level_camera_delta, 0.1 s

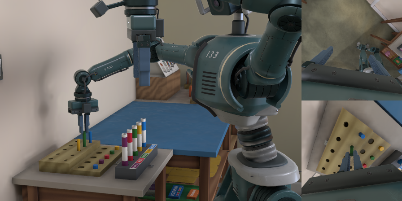R -269 461 1757, 0 100 0, 87 0 50, 11. L -20 127 915, 0 100 0, -12 0 99, 110. Base. Camera 563, 0 19 98, 100 1 0

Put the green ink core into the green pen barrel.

R504449498500500500496 L500500500 B500500500
